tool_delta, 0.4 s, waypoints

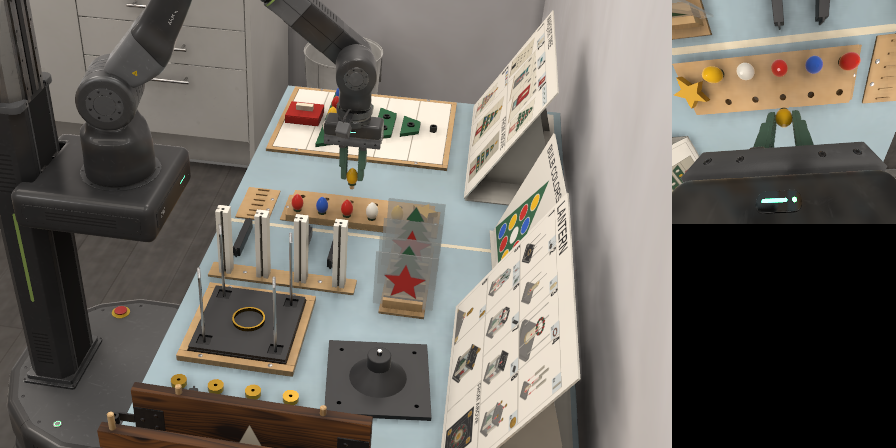R 56 965 1561, 0 100 0, -98 0 18, 23. Base. Camera 1041, 1 57 82, 100 -2 0

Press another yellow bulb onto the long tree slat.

R359513471500500500477 B500500500
